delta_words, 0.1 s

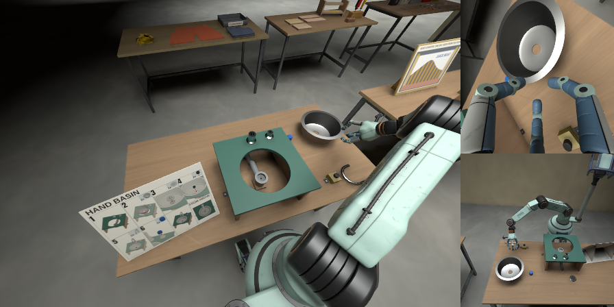R 617 614 545, -26 81 53, 38 59 -71, 43, tips 0 -30 147, 25 14 146, -25 14 146. Base. Camera 784, 0 83 56, 100 0 0

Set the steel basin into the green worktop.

R right 12 down 28 away 18 tipnear 1 cw 5 tipleft 1 open 4t500499500i502501501m498501501 B500500500
